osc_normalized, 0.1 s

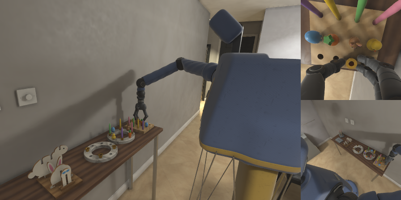R 743 -416 49, -1 -1 -100, 100 -8 -1, 32, tips 0 -27 177, 15 27 178, -15 27 178. Base. Camera 138 944 659, 34 -90 -26, -93 -36 3

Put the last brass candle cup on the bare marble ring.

[0.000, 0.000, 0.000, 0.000, 0.000, 0.000, 0.57, 0.000, 0.000, 0.000, 0.000, 0.000, 0.000, 0.000, 0.000, 0.000, 0.000, 0.000, 0.000]
